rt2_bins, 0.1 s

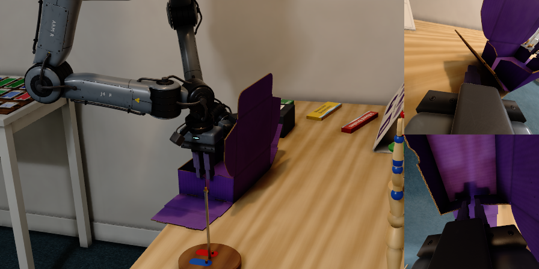R 260 -134 72, 1 9 -100, 99 -13 0, 17. L 288 193 32, 78 -60 -15, -59 -80 9, 0. Base. Camera 809 -1534 730, -34 87 -35, 94 35 -5

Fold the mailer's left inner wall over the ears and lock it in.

0 128 131 127 128 128 128 205 128 128 128 128 128 127 254 128 128 128
